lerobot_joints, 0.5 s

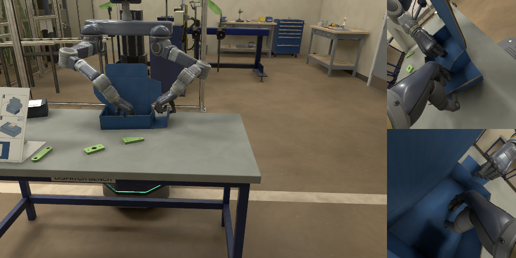R joints 3 84 -105 49 127 -65 -70, 506 62 19, -5 -11 -99, -28 96 -9, 31, tips 15 24 125, 24 71 125, 6 69 125, -10 40 66, -21 39 59. L joints 59 69 -80 73 103 -85 -71, 479 268 51, -7 0 -100, -11 99 0, 21, tips 16 -17 107, 18 -63 108, 6 -44 74, -10 -41 66, -21 -39 60. Torso joints 501. Base. Camera 1939 432 601, -92 -1 -40, -2 100 2
{"right_j1.pos": 2.6, "right_j2.pos": 83.7, "right_j3.pos": -104.6, "right_j4.pos": 48.8, "right_j5.pos": 127.3, "right_j6.pos": -65.0, "right_j7.pos": -69.8, "right_grip.pos": 32, "right_thumb_x.pos": 15.0, "right_thumb_y.pos": 23.7, "right_thumb_z.pos": 124.7, "right_index_x.pos": 23.6, "right_index_y.pos": 70.5, "right_index_z.pos": 125.3, "right_middle_x.pos": 6.3, "right_middle_y.pos": 69.2, "right_middle_z.pos": 124.5, "right_ring_x.pos": -9.6, "right_ring_y.pos": 40.4, "right_ring_z.pos": 66.1, "right_little_x.pos": -20.9, "right_little_y.pos": 38.6, "right_little_z.pos": 59.4, "left_j1.pos": 59.1, "left_j2.pos": 69.2, "left_j3.pos": -79.6, "left_j4.pos": 73.1, "left_j5.pos": 103.1, "left_j6.pos": -85.2, "left_j7.pos": -71.4, "left_grip.pos": 22, "left_thumb_x.pos": 16.1, "left_thumb_y.pos": -16.7, "left_thumb_z.pos": 106.6, "left_index_x.pos": 17.8, "left_index_y.pos": -62.6, "left_index_z.pos": 107.7, "left_middle_x.pos": 6.5, "left_middle_y.pos": -43.7, "left_middle_z.pos": 74.1, "left_ring_x.pos": -10.3, "left_ring_y.pos": -40.7, "left_ring_z.pos": 65.5, "left_little_x.pos": -21.2, "left_little_y.pos": -39.0, "left_little_z.pos": 59.7, "t1.pos": 501.0, "forward.pos": 0.0, "left.pos": 0.0, "turn_left.pos": 0.0}

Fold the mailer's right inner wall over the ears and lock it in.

{"right_j1.pos": 1.3, "right_j2.pos": 82.7, "right_j3.pos": -105.7, "right_j4.pos": 47.1, "right_j5.pos": 126.5, "right_j6.pos": -65.1, "right_j7.pos": -70.0, "right_grip.pos": 47, "right_thumb_x.pos": 15.0, "right_thumb_y.pos": 23.3, "right_thumb_z.pos": 123.9, "right_index_x.pos": 22.5, "right_index_y.pos": 70.5, "right_index_z.pos": 126.3, "right_middle_x.pos": 7.2, "right_middle_y.pos": 94.4, "right_middle_z.pos": 129.6, "right_ring_x.pos": -9.7, "right_ring_y.pos": 40.6, "right_ring_z.pos": 66.6, "right_little_x.pos": -20.6, "right_little_y.pos": 38.6, "right_little_z.pos": 59.4, "left_j1.pos": 55.4, "left_j2.pos": 72.6, "left_j3.pos": -81.8, "left_j4.pos": 71.4, "left_j5.pos": 102.1, "left_j6.pos": -85.9, "left_j7.pos": -67.9, "left_grip.pos": 17, "left_thumb_x.pos": 15.8, "left_thumb_y.pos": -16.3, "left_thumb_z.pos": 106.1, "left_index_x.pos": 18.7, "left_index_y.pos": -52.9, "left_index_z.pos": 107.8, "left_middle_x.pos": 6.5, "left_middle_y.pos": -43.9, "left_middle_z.pos": 73.6, "left_ring_x.pos": -10.4, "left_ring_y.pos": -40.7, "left_ring_z.pos": 65.5, "left_little_x.pos": -21.5, "left_little_y.pos": -39.1, "left_little_z.pos": 59.9, "t1.pos": 498.8, "forward.pos": 0.0, "left.pos": -0.1, "turn_left.pos": 0.0}
